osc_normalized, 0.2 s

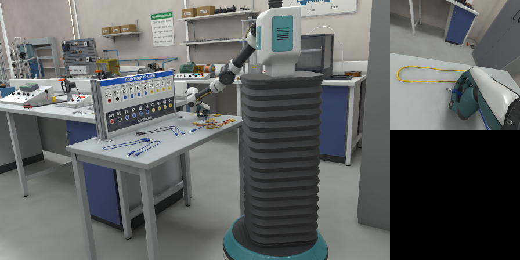R 332 -638 776, 12 -23 -97, -89 -46 0, 1, tips 17 35 106, 19 56 108, 6 46 63, -10 43 56, -22 42 50. Base. Camera 424 1598 1256, -1 -97 -25, -100 3 -6

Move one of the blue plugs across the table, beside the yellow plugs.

[0.000, 0.000, 0.000, 0.000, 0.000, 0.000, 0.94, -0.002, -0.035, 0.010, -0.003, 0.035, 0.013, 0.000, 0.000, 0.000, 0.000, 0.000, 0.000, 0.000, 0.000, 0.000, 0.000, 0.000, 0.000]
